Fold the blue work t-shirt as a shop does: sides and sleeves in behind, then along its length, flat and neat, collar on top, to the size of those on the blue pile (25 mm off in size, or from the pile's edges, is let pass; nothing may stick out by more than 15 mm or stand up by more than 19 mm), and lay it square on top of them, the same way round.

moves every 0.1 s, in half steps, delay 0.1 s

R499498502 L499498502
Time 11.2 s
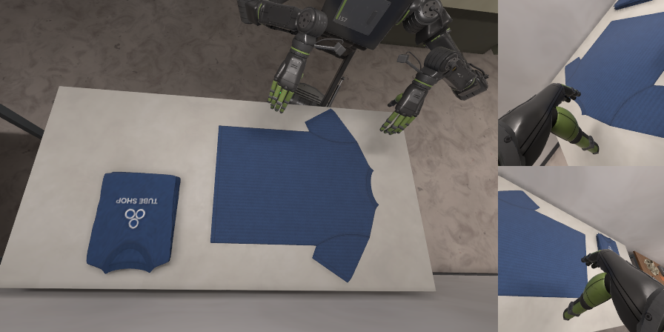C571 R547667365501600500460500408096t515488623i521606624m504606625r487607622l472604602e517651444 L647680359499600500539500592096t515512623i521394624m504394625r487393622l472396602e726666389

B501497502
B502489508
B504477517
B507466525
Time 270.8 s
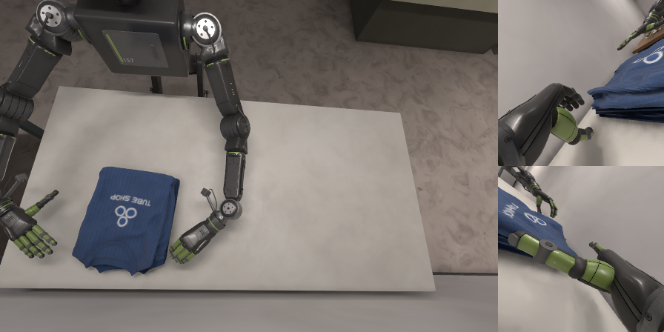C571 R350725255542584466566446448096t623510537i527644597m504653602r482645598l461620589e324683352 L461716242450577459559564548050t515486624i521421626m504421625r488420622l473418609e506691346

R490520516509494512500t499492496
R493520514511494512500
R496518511509496512500
R497516509506498513500
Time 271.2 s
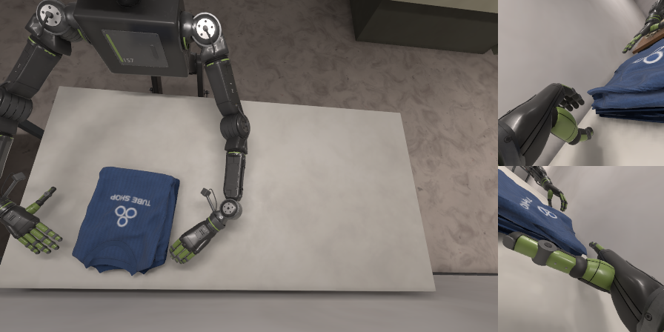C571 R348730258536590475573456447096t623505534i527644597m504653602r482645598l461620589e325681351 L461716242450577459559564548050t515486624i521421626m504421625r488420622l473418609e506691346

R499514510506496513500
R499512508507496511500
R499512508507498511500
R502510507507498511500
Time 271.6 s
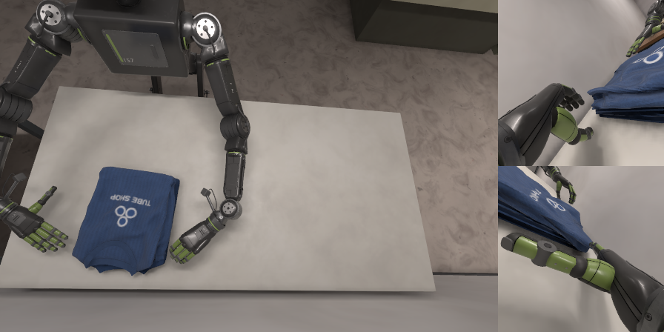C571 R347734259528594480578465447096t623504534i527644597m504653602r482645598l461620589e326680350 L461716242450577459559564548050t515486624i521421626m504421625r488420622l473418609e506691346

R501508504507498509500
R503506503506498508500
R501504503504498508500
R501502503504498506500
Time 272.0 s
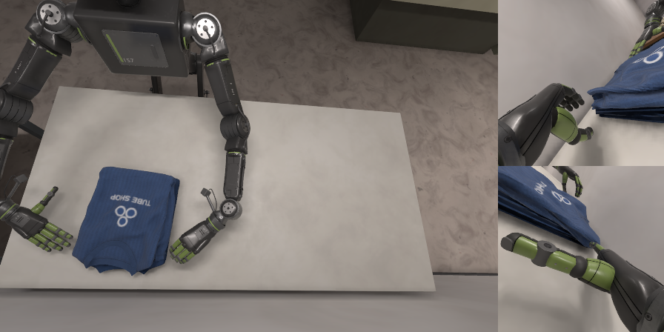C571 R346737260521597486581474447096t623504533i527644597m504653602r482645598l461620589e328679348 L461716242450577459559564548050t515486624i521421626m504421625r488420622l473418609e506691346

hold
hold
hold
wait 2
R502496505
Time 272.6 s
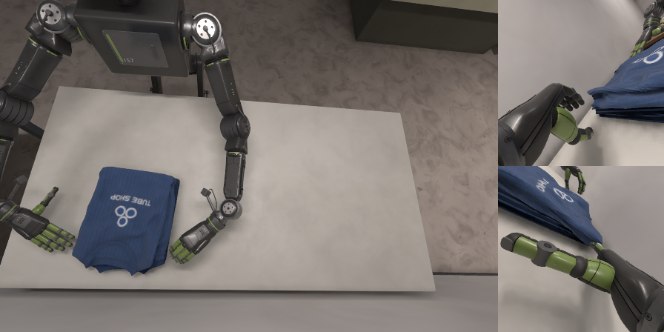C571 R346737260520597487581476447096t623504533i527644597m504653602r482645598l460621588e329679347 L461716242450577459559564548050t515486624i521421626m504421625r488420622l473418609e506691346

hold
R502498505
hold
hold
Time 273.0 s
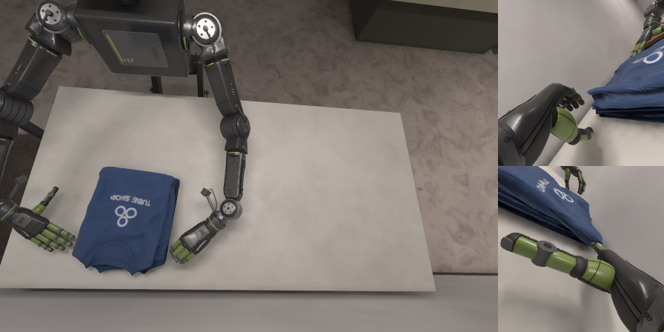C571 R346737260520597487581476447096t623504533i527644597m504653602r482645598l460621588e328679348 L461716242450577459559564548050t515486624i521421626m504421625r488420622l473418609e506691346

hold
R508496503
R512496502
R516496503e498496499
R518496504
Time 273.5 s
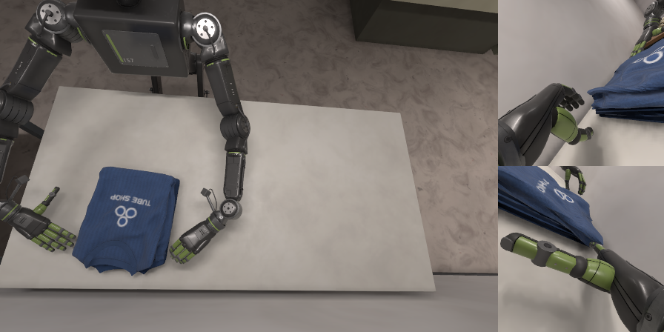C571 R348737260521597487581476447096t623504533i527644597m504653602r482645598l460621588e328679348 L461716242450577459559564548050t515486624i521421626m504421625r488420622l473418609e506691346

R516496503
R516496503
R518496504
R518494504
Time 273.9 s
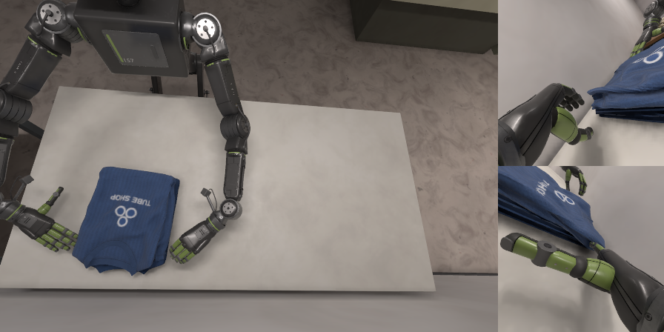C571 R352737260520597487581476447096t623504533i527644597m504653602r482645598l460621588e327679349 L461716242450577459559564548050t515486624i521421626m504421625r488420622l473418609e506691346

R516492502
R516490502498498499500
R518488502
R516490503
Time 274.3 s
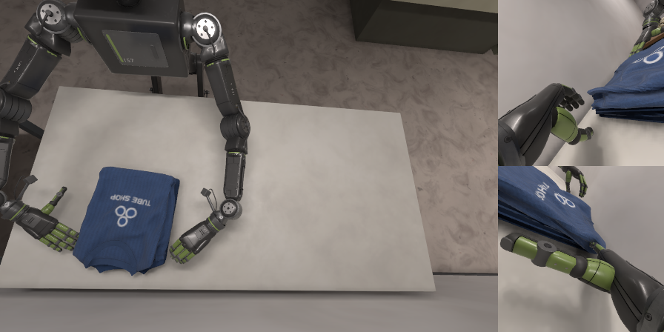C571 R355736260521597487582475448096t623504533i527644597m504653602r482645598l460621588e326679349 L461716242450577459559564548050t515486624i521421626m504421625r488420622l473418609e506691346

R516492503
R516494503
R516494502499500497500
R518496502
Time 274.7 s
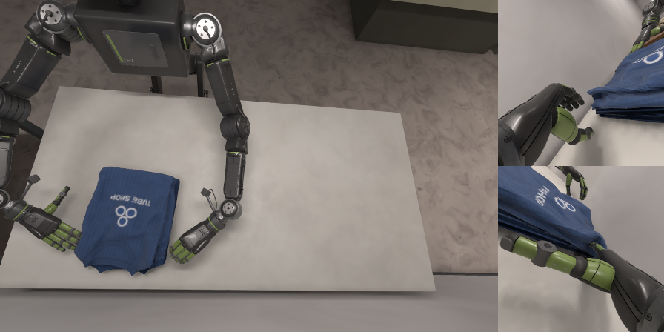C571 R358735260521597486582475448096t623504533i527644597m504653602r482645598l460621588e326679349 L461716242450577459559564548050t515486624i521421626m504421625r488420622l473418609e506691346

R518496502
R516496502
R514496503
R512498502
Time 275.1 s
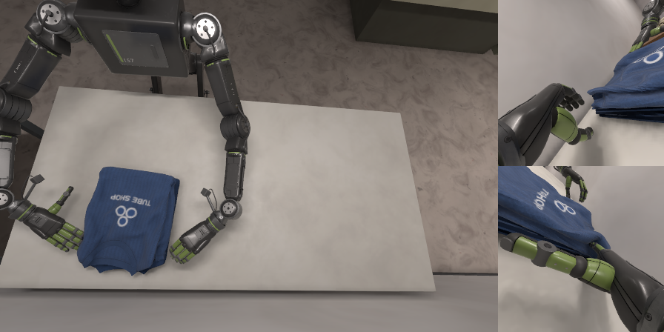C571 R362735260522597486581474448096t623504533i527644597m504654602r482645598l460621588e326679349 L461716242450577459559564548050t515486624i521421626m504421625r488420622l473418609e506691346

R508498503
hold
hold
hold
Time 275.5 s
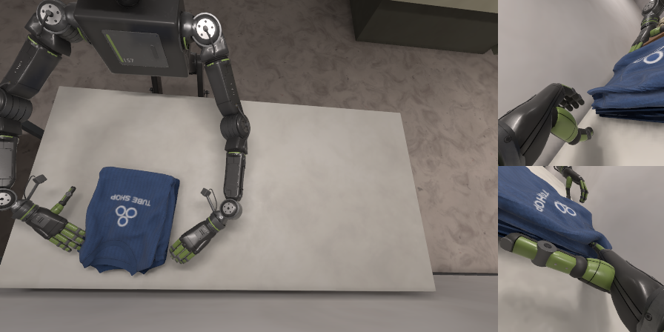C571 R363735260522597486581474448096t623504533i527644597m504654602r482645598l460621588e326679349 L461716242450577459559564548050t515486624i521421626m504421625r488420622l473418609e506691346

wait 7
R501494503
R499492504
R496490505
R495490507
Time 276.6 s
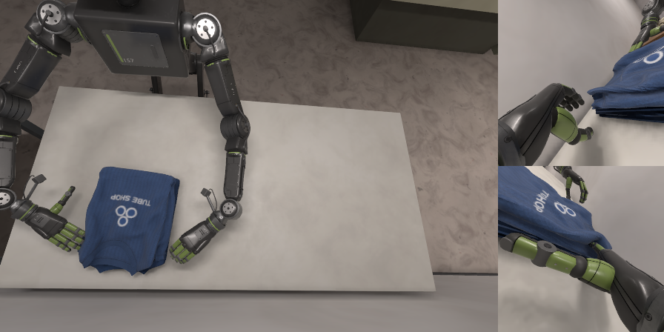C571 R362734260522597486581474448096t623504533i527644597m504654602r482645598l460621588e325679350 L461716242450577459559564548050t515486624i521421626m504421625r488420622l473418609e506691346

R492492510
R489494513
R486494516
R483496519501500503500
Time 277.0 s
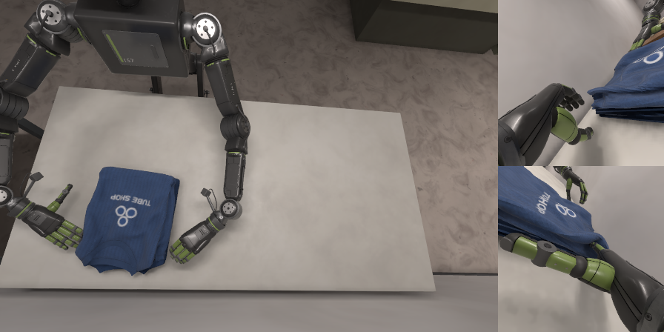C571 R360733262522597486581474448096t623504533i527644597m504654602r482645598l460621588e322679352 L461716242450577459559564548050t515486624i521421626m504421625r488420622l473418609e506691346

R481496523e480492514
R481496525e479494518
R481496523e481496517
R484498520
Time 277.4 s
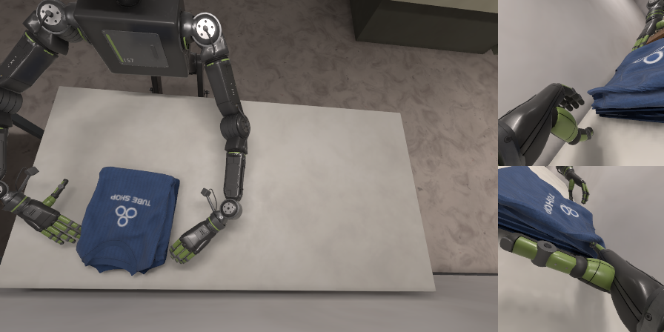C571 R355733267521597487582475448096t623504533i527644597m504654602r482645598l460621588e317677356 L461716242450577459559564548050t515486624i521421626m504421625r488420622l473418609e506691346

R492498512
R500498506
hold
hold
hold
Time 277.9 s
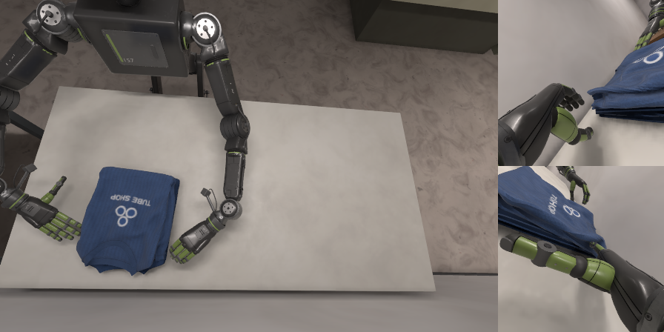C571 R354733269521597487582475448096t623504533i527644597m504654602r482645598l460621588e316677358 L461716242450577459559564548050t515486624i521421626m504421625r488420622l473418609e506691346

hold
hold
R500496500
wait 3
R499500496
R496502488
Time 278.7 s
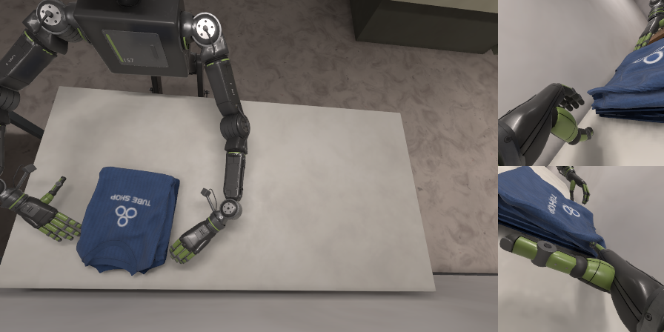C571 R354733268521597487582475448096t623503533i527644597m504654602r482645598l460621588e317677357 L461716242450577459559564548050t515486624i521421626m504421625r488420622l473418609e506691346

R495502485
R495502485
R495504485
R496504486
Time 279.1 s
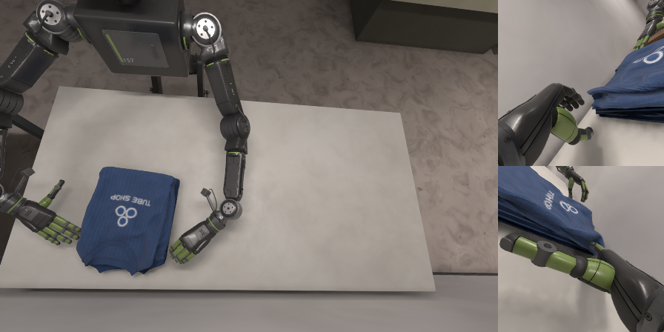C571 R353734264521597487582475448096t623503533i527644597m504654602r482645598l460621588e321678353 L461716242450577459559564548050t515486624i521421626m504421625r488420622l473418609e506691346

R501506492
R503506497
R507506498
R511506498
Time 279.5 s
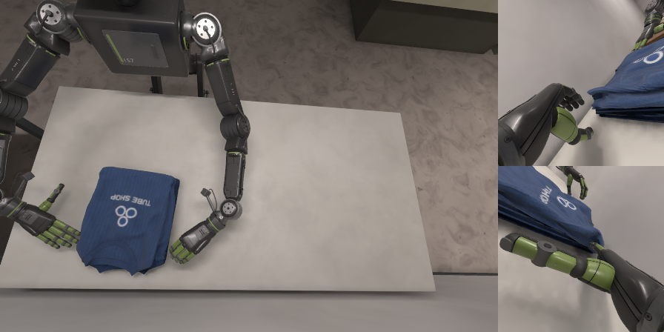C571 R353736262521597487582475448096t623503533i527644597m504654602r482645598l460621588e324679351 L461716242450577459559564548050t515486624i521421626m504421625r488420622l473418609e506691346

R514502496
R516498497
R517492500
R519490500
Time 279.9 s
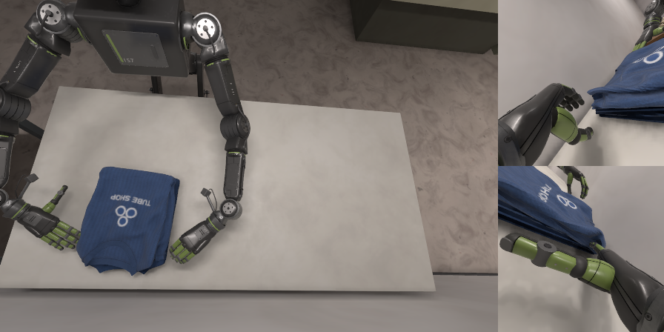C571 R355737261521597487582475448096t623503533i527644597m504654602r482645598l460621588e325679350 L461716242450577459559564548050t515486624i521421626m504421625r488420622l473418609e506691346

R516490502
R518494502
R518496502
R518498502500500500500
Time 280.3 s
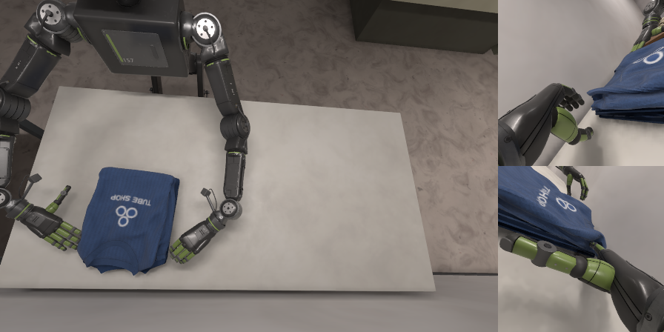C571 R359735261521597487581475447096t623503533i527644597m503653602r482645598l460621588e325679350 L461716242450577459560564548050t515486624i521421626m504421625r488420622l473418609e506691346

R516498503
R516498503500500500500
R514500503
R512500502498500499500
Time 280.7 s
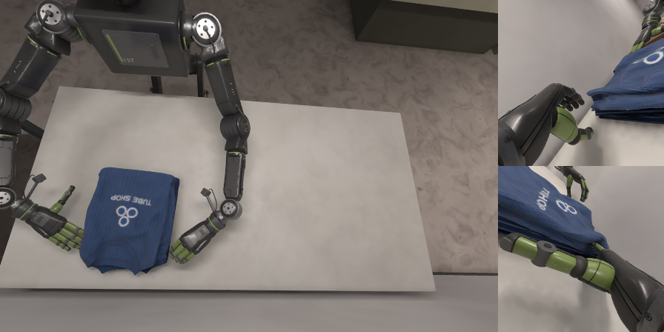C571 R362735261521597486581475447096t623503533i527644597m503654602r482645598l460621588e325680350 L461716242450577459559564548050t515486624i521421626m504421625r488420622l473418609e506691346

R512498502
R509498503
hold
hold
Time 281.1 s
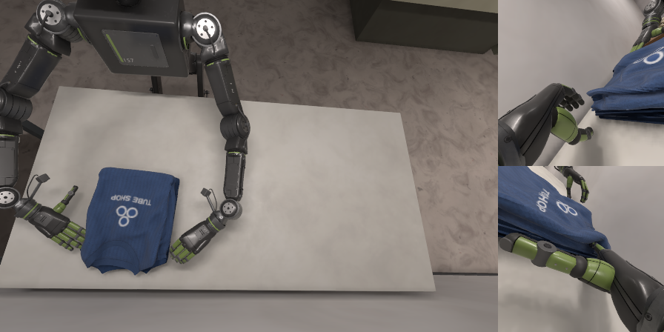C571 R364735261522596485581474447096t623503533i527644597m503654601r482645597l460621588e325680350 L461716242450577459559564548050t515486624i521421626m504421625r488420622l473418609e506691346

hold
L494496500
L486494497
L482492496500498500500
L480492495
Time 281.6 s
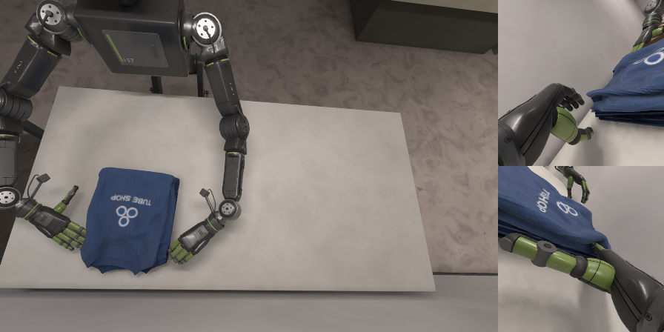C571 R364736261522596485581474447096t623503533i527644597m503654601r482645597l460621588e325680350 L459715241450577459559564548050t515486624i521421626m504421625r488420622l473418609e505690345

L477492494
L475492493500498500500
L475492493
L475492493500498500500
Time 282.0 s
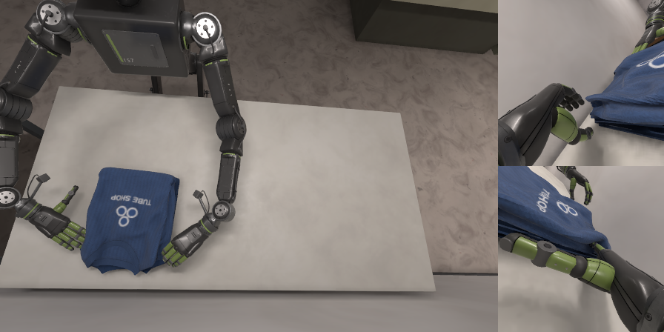C571 R364736261522596485581474447096t623503533i527644597m503654601r482645597l460621588e325680350 L454714239451577459559564549050t515486624i521421626m504421625r488420622l473418609e501689343

L477494494
L479494495500498500500
L482494496
L486494497
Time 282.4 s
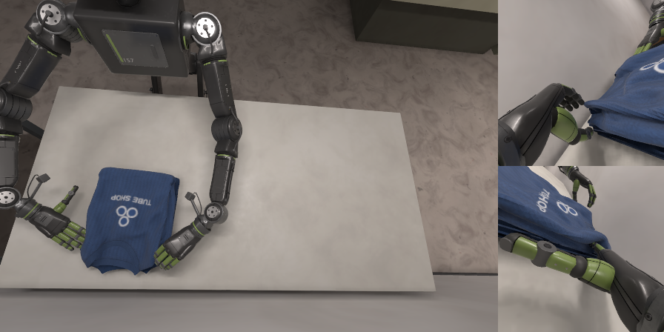C571 R364736261522596485581474447096t623503533i527644597m503654601r482645597l460621588e325680350 L449713237452577458558564550050t515486624i521421626m504421625r488420622l473418609e498688342

hold
hold
hold
hold
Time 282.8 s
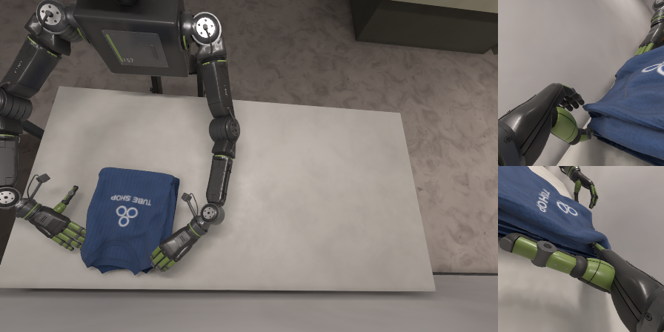C571 R364735261522596485581474447096t623503533i527644597m503654601r482645597l460621588e325680350 L447713237452577458558564550050t515486624i521421626m504421625r488420622l473418609e497688341

hold
L501496504
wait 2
L497498503
L490498503
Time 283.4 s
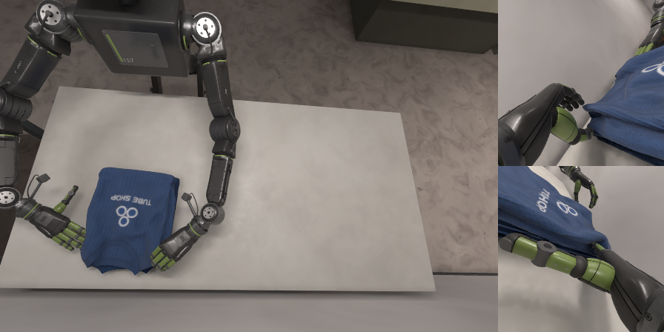C571 R364735261522596485581474447096t623503533i527644597m503654601r482645597l460621588e325680350 L447713237452577458558564550050t515486624i521421626m504421625r488420622l473418609e497688342

L487498502
L485498501
L483496500
L480496502
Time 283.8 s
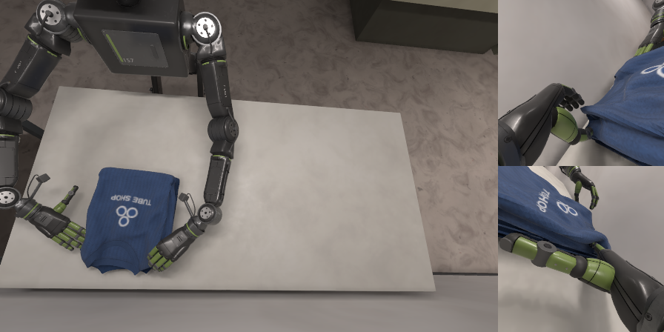C571 R364736261522596485581474447096t623503533i527644597m503654601r482645597l460621588e325680350 L444713236452577458558564550050t515486624i521421626m504421625r488420622l473418609e495688341

L482498502
L484498503
L487498502
L489496502
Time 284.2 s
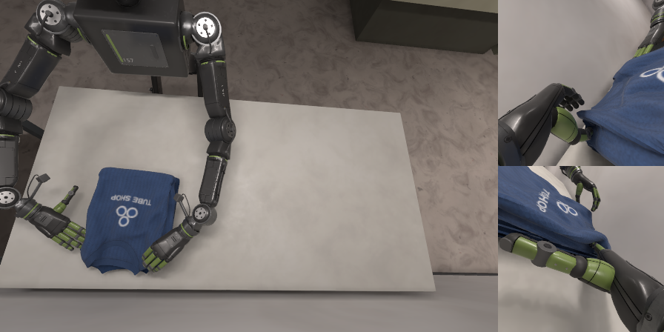C571 R364736261522596485581474447096t623503533i527644597m503654601r482645597l460621588e325680350 L440713236452577458558564550050t515486624i521421626m504421625r488420622l473418609e492688340

L495496502
hold
hold
Lt500495500i500505500m500505500r500505500l500506500
hold
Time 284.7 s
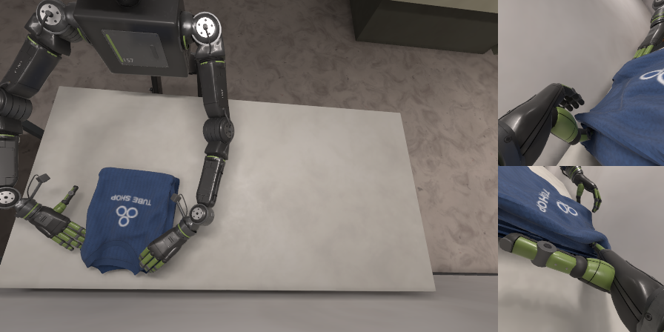C571 R364736261522596485581474447096t623503533i527644597m503654601r482645597l460621588e325680350 L439713236452577458558564550050t515486624i521421626m504421625r488420622l473418609e492688340

Lt500495500i500506500m500505500r500505500l500505500
Lt500496500i500506500m500505500r500505500l500505500
Lt500496500i500506500m500505500r500505500l500505500
Lt500496500i500506500m500505500r500505500l500505500
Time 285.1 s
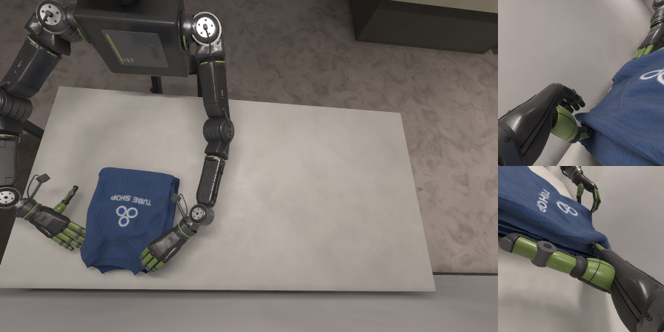C571 R364736261522596485581474447096t623503533i527644597m503654601r482645597l460621588e325680350 L439713236452577458558564550036t515480624i521429626m504428626r488428622l473426609e492688340

Lt500496500i500506500m500505500r500505500l500505500
Lt500496500i500506500m500505500r500505500l500505500
Lt500496500i500506500m500506500r500505500l500505500
Lt500495500i500506500m500506500r500505500l500505500
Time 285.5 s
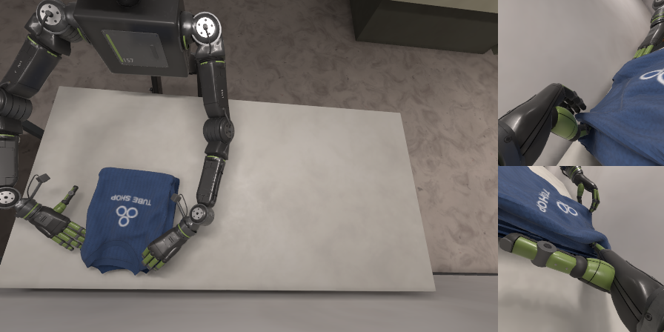C571 R364736261522596485581474447096t623503533i527644597m503654601r482645597l460621588e325680350 L439713236452577458558564550025t515475624i521437626m504434626r488434622l472432609e492688340

Lt500495500i500506500m500506500r500505500l500505500
Lt500495500i500507500m500506500r500505500l500505500
Lt499495500i500507500m500506500r500505500l500505500
Lt499495500i500507500m500506500r500505500l500505500
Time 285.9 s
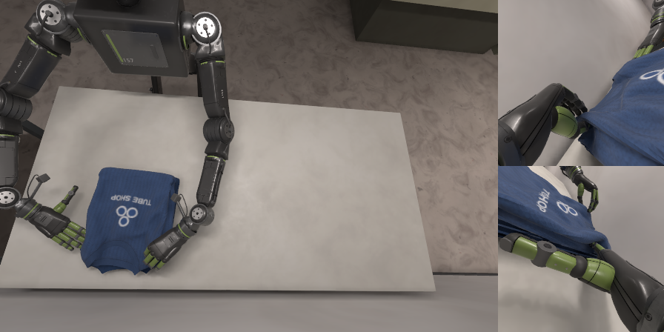C571 R364736261522596485581474447096t623503533i527644597m503654601r482645597l460621588e325680350 L439713236452577458558564550012t516470625i521444626m504442626r488440622l472439609e492688340

Lt500494500i500508499m500506500r500506500l500505500
Lt500494500i500507498m500506499r500506500l500505500
Lt500493499m500507499r500506500l500505500
Lt500494498i499503499m500503499r500507500l500507500
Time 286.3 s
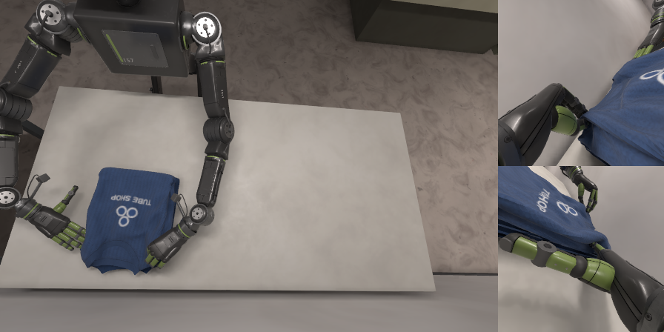C571 R364736261522596485581474447096t623503533i527644597m503654601r482645597l460621588e325680350 L439713236452577458558564550003t515467626i522449626m504448626r488447622l472445609e492688340

Lt501489497i499506498m501504498
Lt501485496i499508497m501505497
Ll501501500
Lt501486496
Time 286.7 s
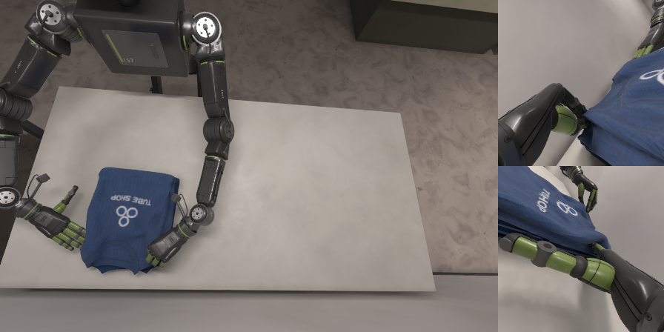C571 R364736261522596485581474447096t623503533i527644597m503654601r482645597l460621588e325680350 L439713236452577458558564550002t515466625i522450626m504448627r488453622l473451609e492688340

hold
Lm500505498
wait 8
L503498503499498502500e506498500
L507496505e508498501
L511496504
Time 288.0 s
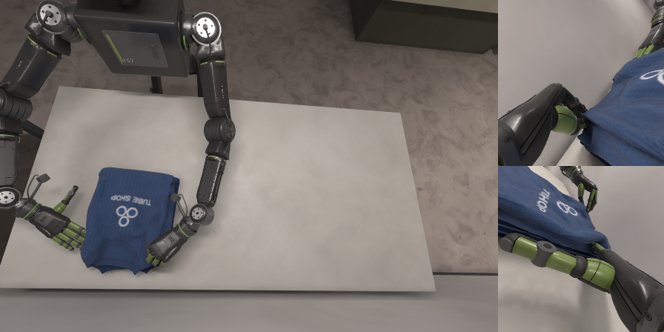C571 R364735261522596485581474447096t623503533i527644597m503654601r482645597l460621588e325680350 L439713236451576458557565551002t515466625i522450626m504448627r488453622l473451609e493688341

L511496504500498500500
L513498505
L513498505
L513498505498498499500
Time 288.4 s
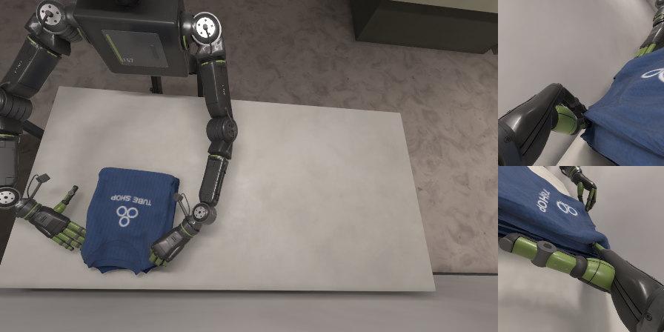C571 R364735261522596485581474447096t623503533i527644597m503654601r482645597l460621588e325680350 L442713236452577457557564551002t515466625i522450626m504448627r488453622l473451609e495688341

L513498505
L513498507500498500500
L511496506
L511496504500498500500
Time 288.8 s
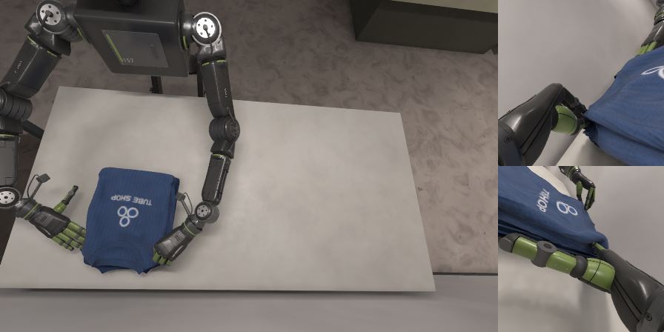C571 R364736261522596486581474447096t623503533i527644597m503654601r482645597l460621588e325680350 L444713237453576456556564552002t515466625i522450626m504448627r488453622l473451609e497689342

L509496503
hold
hold
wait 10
L501494503499500502500
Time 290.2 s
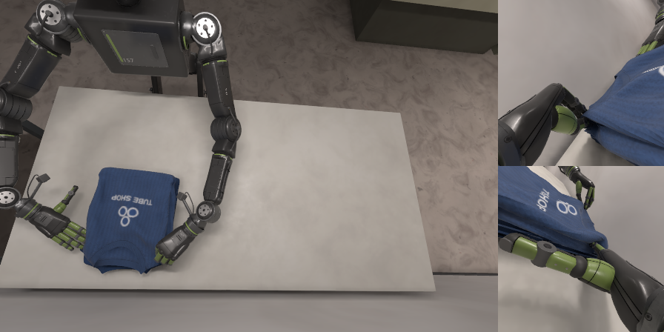C571 R364736261522596486581474447096t623503533i527644597m503654601r482645597l460621588e325680350 L445713237453576456556564552002t515466625i522450626m504448627r488453622l473451609e498689343

L501490503
L502486505497500503500
L502484505
L502484505497500503500
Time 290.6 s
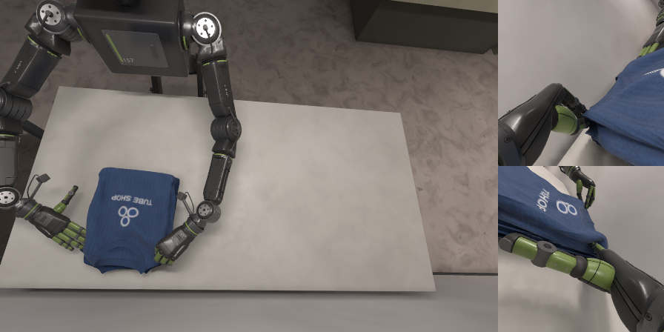C571 R364736261522596486581474447096t623503533i527644597m503654601r482645597l460621588e325680350 L445711237452575455555566551002t515466625i522450626m504448627r488453622l473451609e499690343

L501482504496500505500
L502484505496500505500
L502484505496500505500
L501482504494500504500
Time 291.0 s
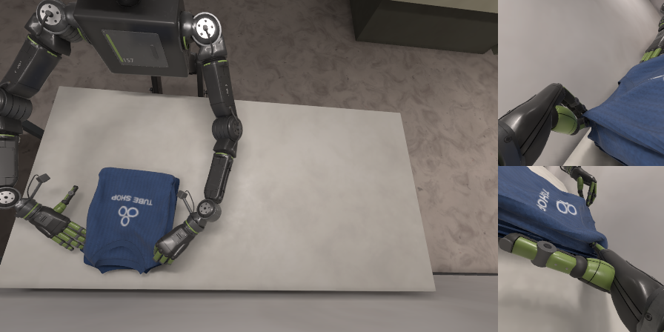C571 R364736261522596486581474447096t623503533i527644597m503654601r482645597l460621588e325680350 L445708237449572453553569549002t515466625i522449626m504448627r488453622l473451609e500691344

L501484504
L501486503497500503500
L501488503
L501492504499500502500
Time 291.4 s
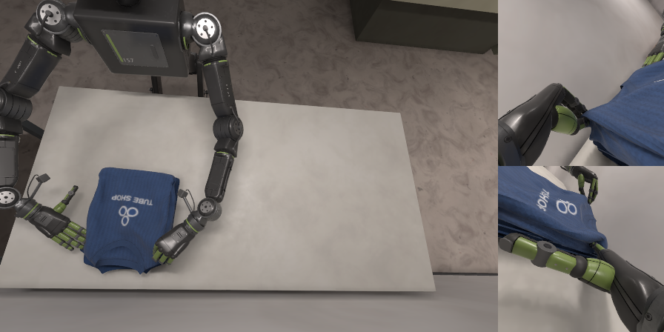C571 R364735261522596486581474447096t623503533i527644597m503654601r482645597l460621588e325680350 L445706237448570451551572547002t515466625i522449626m504448627r488453622l473451609e500691344

hold
hold
hold
L501498503
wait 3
L497498503
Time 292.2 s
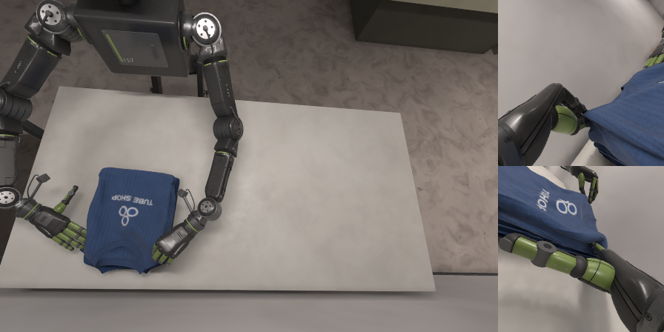C571 R364736261522596485581474447096t623503533i527644597m503654601r482645597l460621588e325680350 L445705238447570451551572547002t515466625i522449626m504448627r488453622l473451609e500692345

L493498502
L490498503
L490498503
L488498504
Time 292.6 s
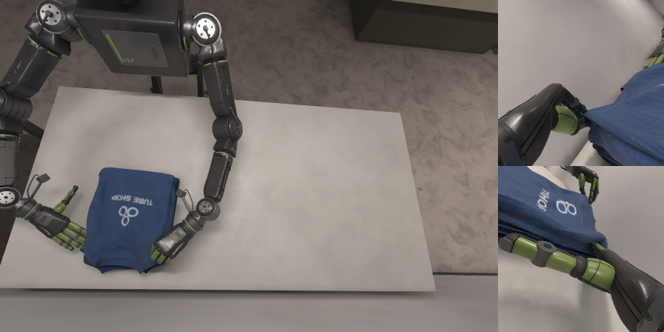C571 R364736261522596486581474447096t623503533i527644597m503654601r482645597l460621588e325680350 L443705238447570451551572547002t515466625i522449626m504448627r488453622l473451609e499692344

L486498504
L484498503
L487498502
L487498502
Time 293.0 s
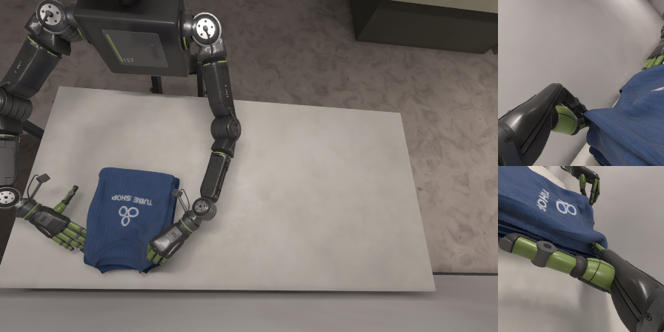C571 R364736261522596485581474447096t623503533i527644597m503654601r482645597l460621588e325680350 L439706238447570451551572547002t515466625i522449626m504448627r488453622l473451609e497692344

L489498502
L490498503
L492498504
hold
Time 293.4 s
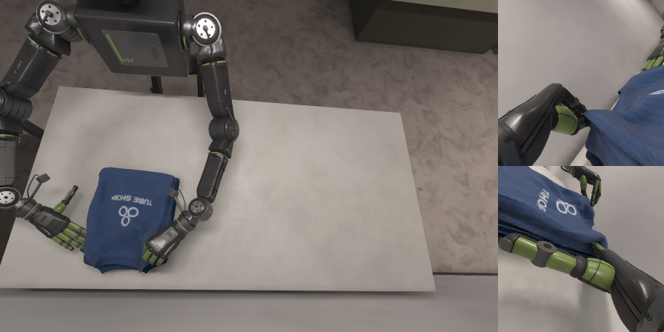C571 R364736261522596485581474447096t623503533i527644597m503654601r482645597l460621588e325680350 L437706238447570451551572547002t515466625i522449626m504448627r488453622l473451609e496692344

hold
hold
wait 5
L499502504
L495504502501500498500
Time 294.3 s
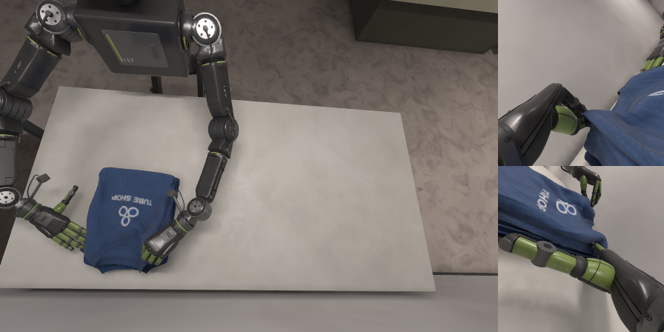C571 R364735261522596485581474447096t622503533i527644597m503654601r482645597l460621588e325680350 L436706238447570451551572547002t515466625i522449626m504448627r488453622l473451609e496692344

L493506502
L493508502503500499500
L493510502503500497500
L493510502503500497500
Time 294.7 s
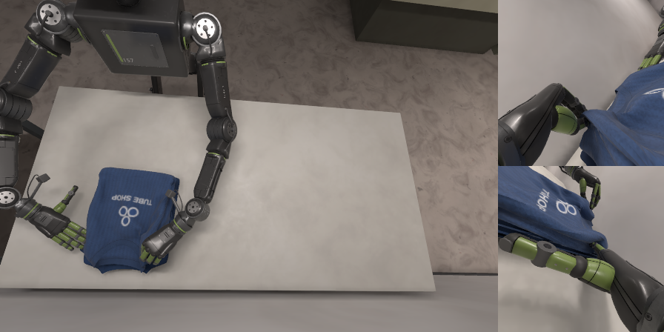C571 R364736261522596486581474447096t622503533i527644597m503654601r482645597l460621588e325680350 L434709238449571452552570549002t515466625i522449626m504448627r488453622l473451609e494692343

L493510502503498497500
L493512502503498497500
L493512502503500497500
L495512502503502497500
